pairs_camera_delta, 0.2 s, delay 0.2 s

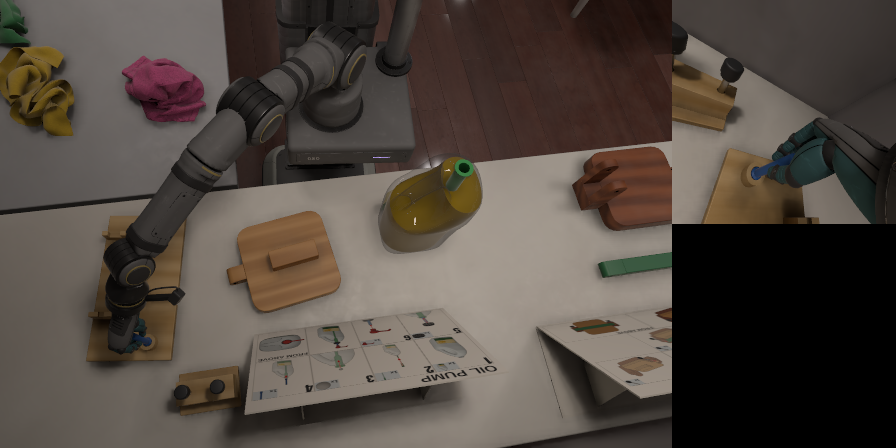R -381 221 885, -5 35 94, -45 83 -34, 6, tips 13 28 105, 18 47 106, 4 46 106. Base. Camera 1020, 6 -35 -93

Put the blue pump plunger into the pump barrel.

position x=+1 y=-7 z=-17 grip=-6 thumb thumb_x=+1 thumb_y=+6 thumb_z=-2 index index_x=+0 index_y=-2 index_z=-2 middle middle_x=+0 middle_y=-1 middle_z=-2 | base forward=+0 left=+0 turn_left=+0.0
